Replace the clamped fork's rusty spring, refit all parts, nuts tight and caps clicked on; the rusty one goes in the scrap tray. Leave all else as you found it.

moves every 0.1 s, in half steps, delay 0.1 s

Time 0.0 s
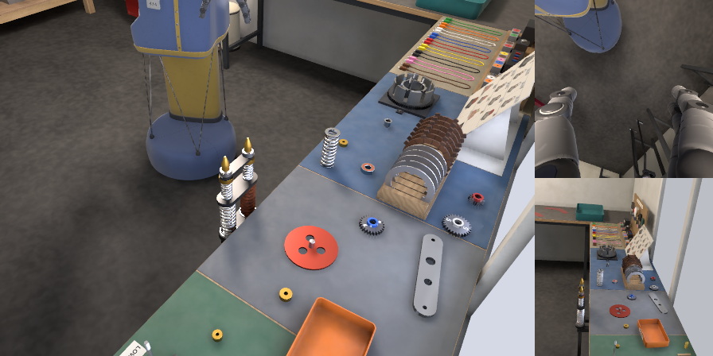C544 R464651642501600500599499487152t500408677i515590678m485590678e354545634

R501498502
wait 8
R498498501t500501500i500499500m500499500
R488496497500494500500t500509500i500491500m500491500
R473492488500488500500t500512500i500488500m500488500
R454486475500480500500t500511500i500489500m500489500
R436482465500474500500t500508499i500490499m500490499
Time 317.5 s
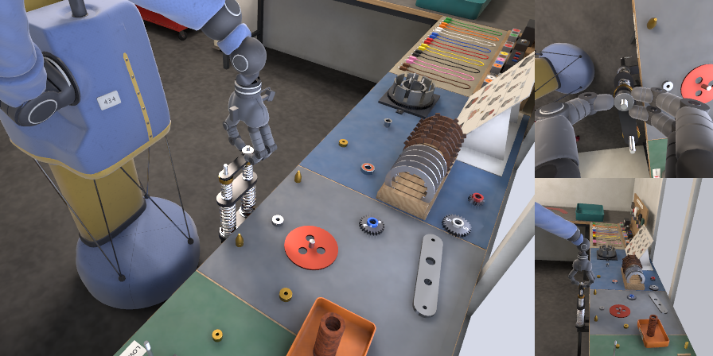C544 R494662442500600500568500427022t500475658i515520660m485519660e393524420

Rt500504499i500497499m500498499
R500498503500514500500t500504499i500496499m500496499e504512479
R500496503500538500500
R501496502500562500500
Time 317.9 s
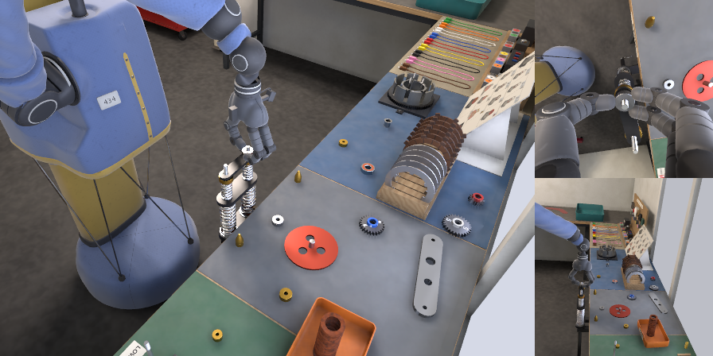C544 R494662442500600500562500421020t500477658i515519660m485518660e393524418

R501498504500584500500t500505498i500496498m500496498
R501498504500596500500t500507497i500495498m500495498
R502498503500600500500
R502498503497600500500e511522472
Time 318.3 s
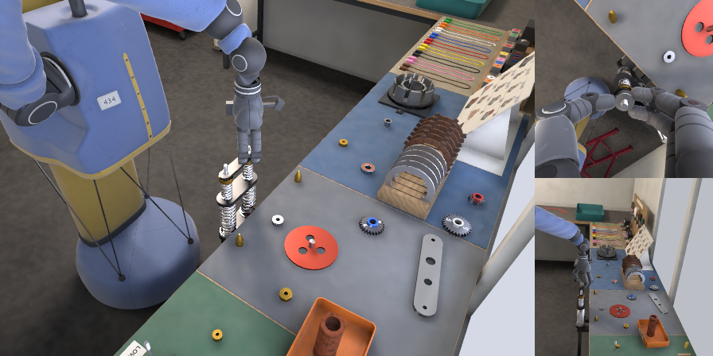C544 R494662442500600500502500400019t500477658i515519660m485518660e394529410

R501498502497600500500
R501498502500598500500e510522470
R501498502500598500500
R501498502500600500500
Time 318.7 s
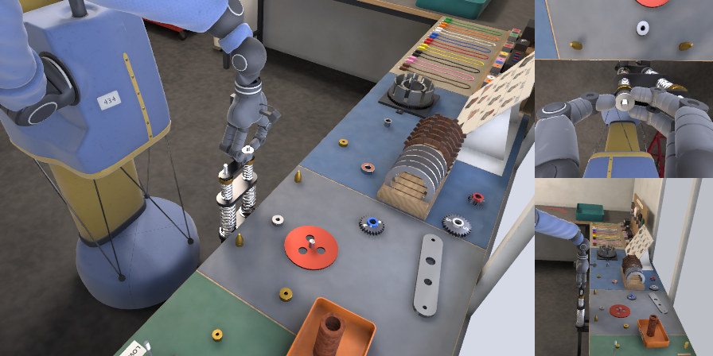C544 R494662442500600500432500426019t500477658i515519660m485518660e396534404

R501496502500598500500e510526470
R501498502500594500500
R501498502500596500500e510524477
R500496500500596500500
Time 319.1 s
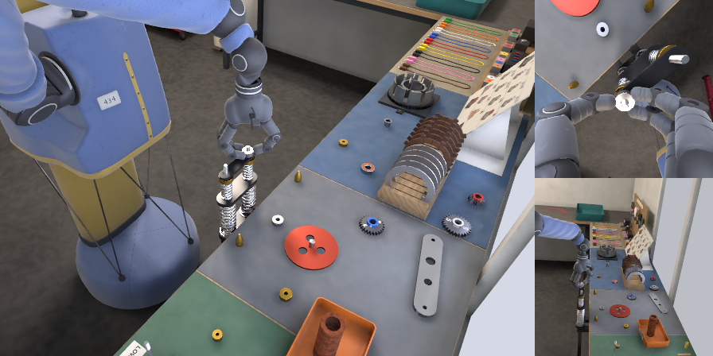C544 R495662442500600500400500492019t500477658i515519660m485518660e398539397

R500498500498596501500
R500498500498594501500e512522479
R500498500500594500500
R498498501499594498500e509522478
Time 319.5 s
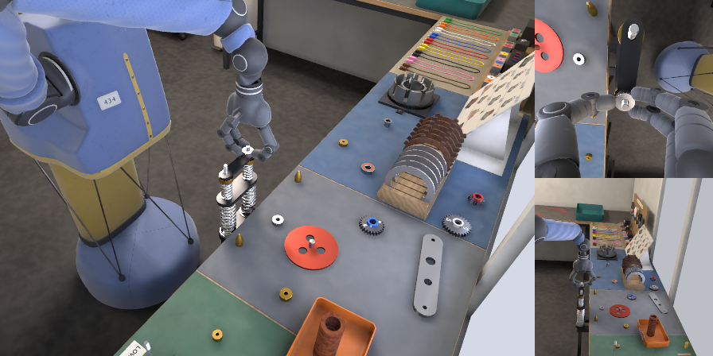C544 R495662442500600500420500561019t500477658i515519660m485518660e400544393

R498498501500594500500
R500498503500596500500e510522483
R500496503500596500500
R498496504500594500500
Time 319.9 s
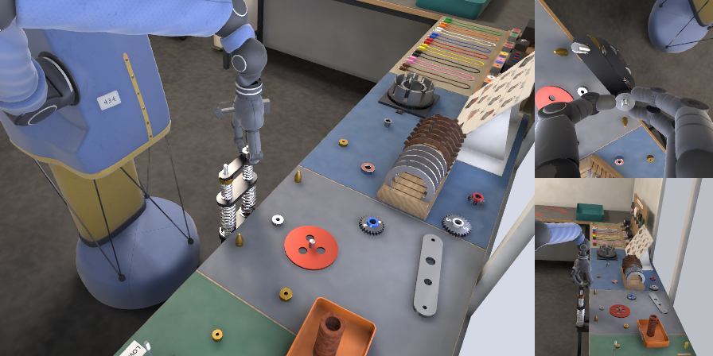C544 R495663441501600500481500598019t500478658i515519660m485518660e401548388

R500498503500594500500e511520484
R500498503498594501500
R498496504498594501500
R499496506500594500500e506522485
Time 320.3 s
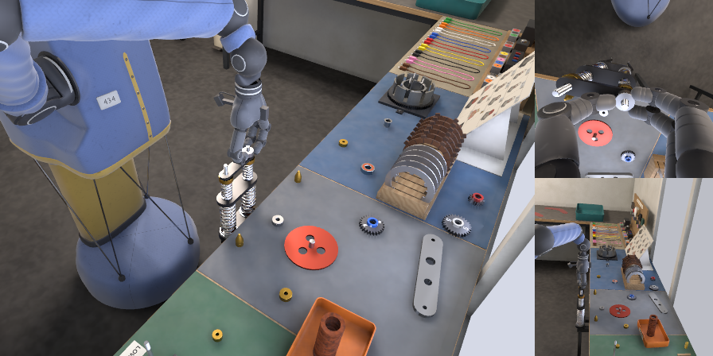C544 R494663441500600500551500586018t500477658i515519660m485517660e403553385

R501496504500594500500
R501496504500594500500e508520487
R501496504499594498500
R501496504499594498500e509518488
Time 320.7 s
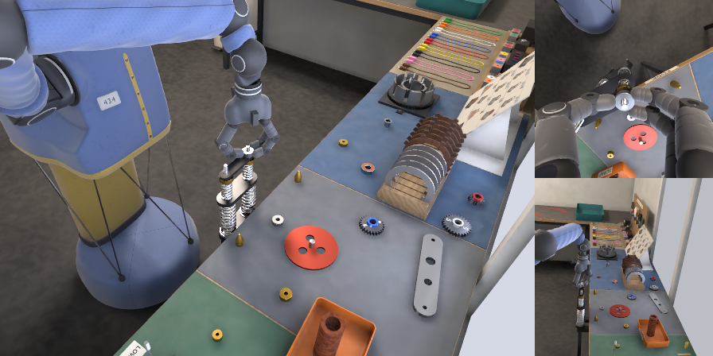C544 R494663441500600500595500530018t500477658i515519660m485517660e404557381

R501496504500586500500
R502496506500550500500
R501496504500516500500
R501496504
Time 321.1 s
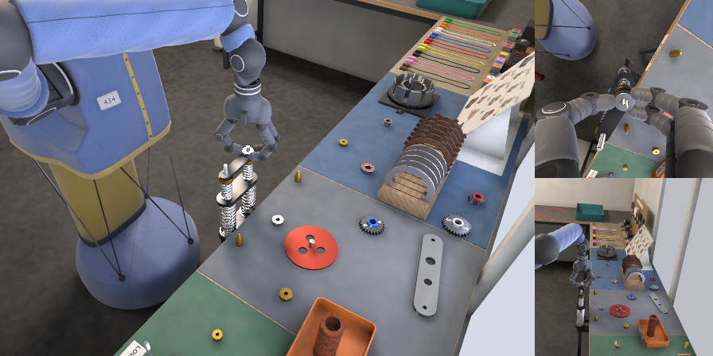C544 R494663441501600500598499481019t500477658i515519660m485517660e406560379

hold
Rt500505498i500497498m500497498
R501496504500494500500t500501499i500499499m500499499e497488510
R501496504500486500500t500499500i500501500m500501500e492474519
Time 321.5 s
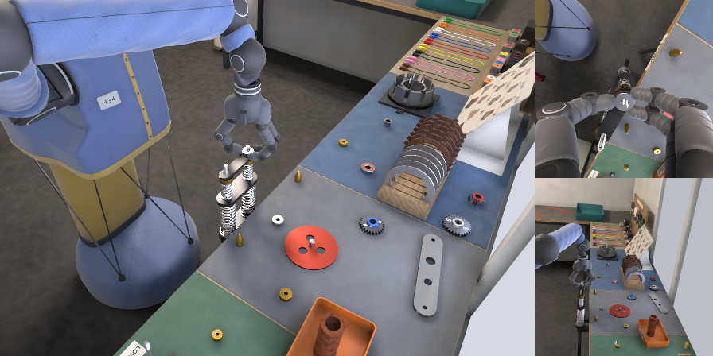C544 R494663441500600500598500481019t500477659i515519660m485517660e406560379

R501496504500472500500t500498500i500502500m500503500e490468523
R501498504500456500500t500497500i500504500m500504500
R500498503499432498500t500496500i500505500m500506500e494484512
R500498500500414500500t500496500i500505500m500507500
